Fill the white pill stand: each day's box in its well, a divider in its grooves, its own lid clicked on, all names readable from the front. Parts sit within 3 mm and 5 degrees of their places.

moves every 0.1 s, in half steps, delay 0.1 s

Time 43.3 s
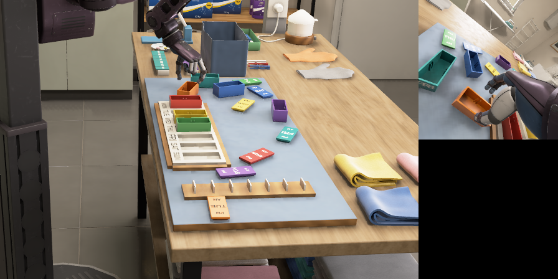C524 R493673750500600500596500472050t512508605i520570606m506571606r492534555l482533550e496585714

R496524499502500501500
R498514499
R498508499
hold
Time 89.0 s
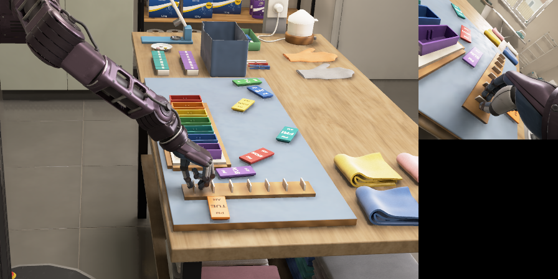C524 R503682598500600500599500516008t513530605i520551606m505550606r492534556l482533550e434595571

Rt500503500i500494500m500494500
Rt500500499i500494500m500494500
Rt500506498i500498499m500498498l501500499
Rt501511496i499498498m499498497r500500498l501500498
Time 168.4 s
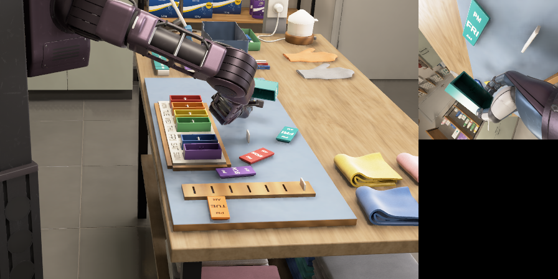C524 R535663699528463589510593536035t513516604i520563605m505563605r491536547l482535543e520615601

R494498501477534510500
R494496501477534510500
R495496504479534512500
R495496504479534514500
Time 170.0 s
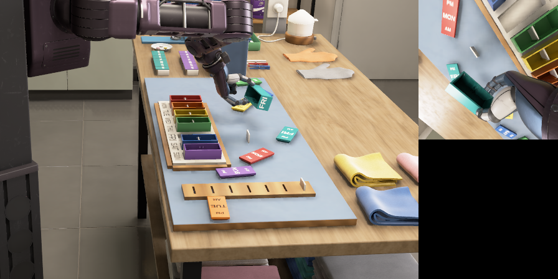C524 R534663699590531531471595490035t513516604i520563605m505563605r491536547l482535543e518597635

R487496490495534524500e490472527
R482496487496532525500e496484512
R479496482498532523500
R475496476499534524500
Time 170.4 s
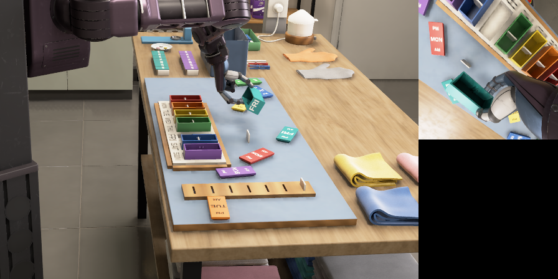C524 R532663697588547509453588496035t513516604i520563605m505563605r491536547l482535543e516591639

R473498472500534523500
R473498472502532524500
R473498472502532524500
R475498474505534524500
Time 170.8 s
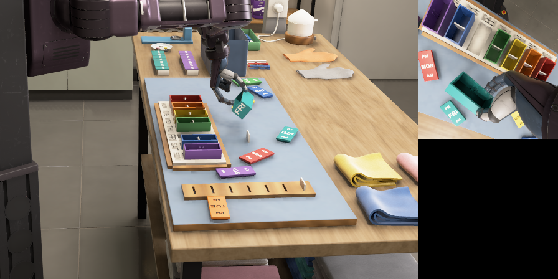C524 R526663690577563488438578511035t513516604i520563605m505563605r491536547l482535543e518591636

R475498474506534522500
R476498472508534523500
R474498471508532523500
R474500471509532522500
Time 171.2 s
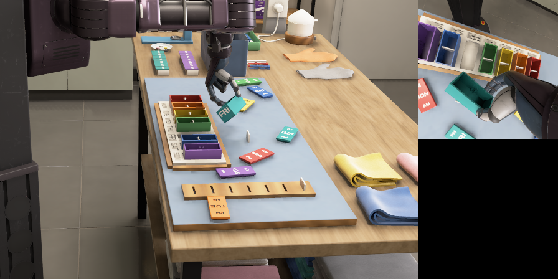C524 R522663685563574476432568527035t513516604i520563605m505563605r491536547l482535543e520592630

R474500471510532520500
R476498472513534520500
R474498471513534520500e511472456
R476500469516532519500e510472450
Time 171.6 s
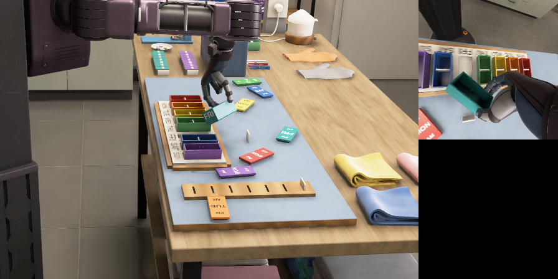C524 R516663679545584469431554548035t513516604i520563605m505563605r491536547l482535543e522594621

R476498469517532518500
R477500470517534518500
R480498473517534518500
R482500477518532516500
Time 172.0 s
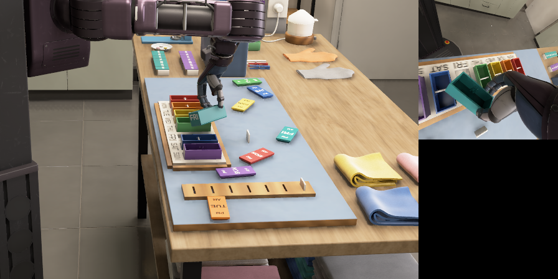C524 R511664673527592471439539569035t513516604i520563605m505563605r491536547l482535543e524591610

R486500482519532514500
R490500487520532513500
R494498491522534511500
R496498495521532508500
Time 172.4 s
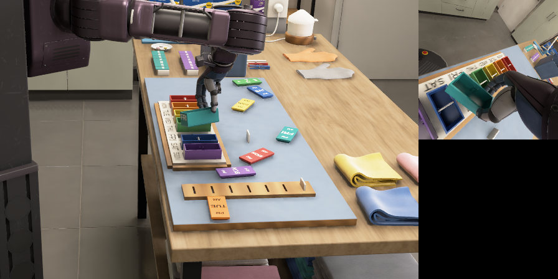C524 R508664669510598481456521587035t513516604i520563605m505563605r491536547l482535543e523594595

R498498496523532510500
R500498497522532507500
R500502497521532506500
R497518498515520504500
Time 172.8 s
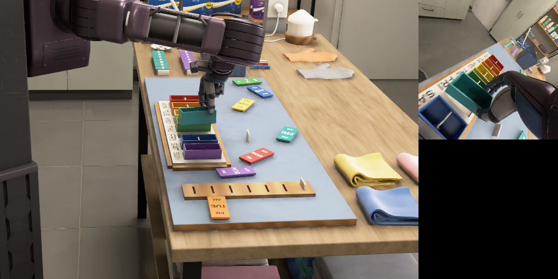C524 R508664669502600494474506596035t513516604i520563605m505563605r491536547l482535543e521596587

R496534499
R499538502
R499534502e502508511
R499520502
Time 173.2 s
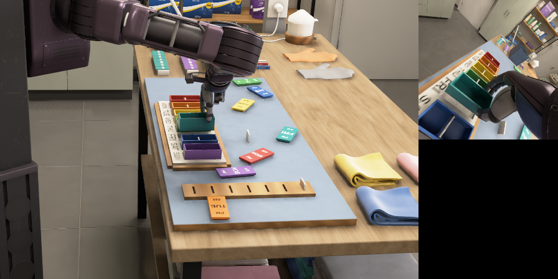C524 R508669668500600500483500599035t513516604i520563605m505563605r491536547l482535543e520600585

hold
hold
hold
R497508500
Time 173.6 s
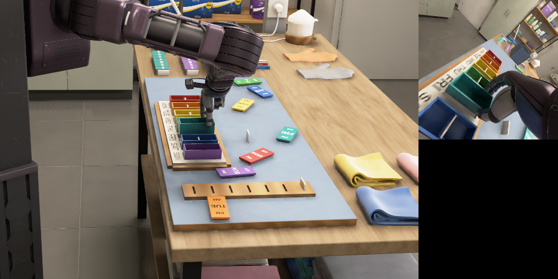C524 R508672668500600500483500599035t513516604i520563605m505563605r491536547l482535543e521600586

R496516499
R496522499
R497522500
R499518502
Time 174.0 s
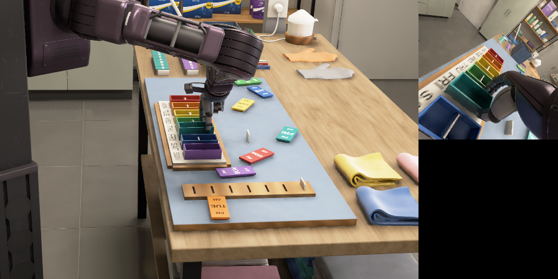C524 R507675668500600500483500599035t513516604i520563605m505563605r491536547l482535543e521602586

R497512500
R497506500
hold
hold
Rt500507499i500497500m500496499
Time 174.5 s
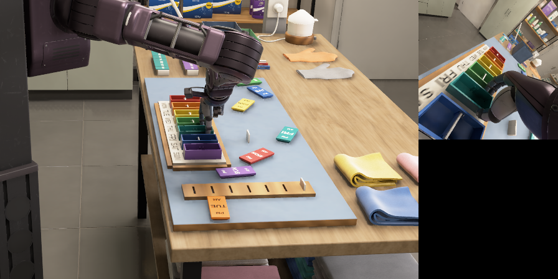C524 R507678668500600501483499599037t513514604i520564605m505563605r491536547l482535543e521603587

Rt501500500i500499500m500499500
Rt500498500i500502500m500502500
Rt500498500i500503500m500503500
hold
Ri500501500
R499492502
R499478502m500503500
